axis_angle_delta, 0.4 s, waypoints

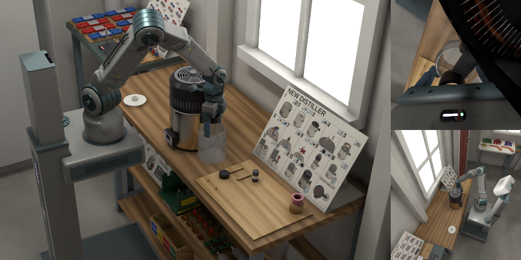R 435 -150 144, -1 -1 -100, 77 63 -1, 97. Base. Camera -460 -1819 1363, 37 75 -55, 90 -44 0

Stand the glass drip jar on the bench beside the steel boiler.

position: 0.0 -0.5 -0.3; rotation: 1.00 -0.03 0.02 1.2; gripper: 8.4
base: 0.0 0.0 0.0
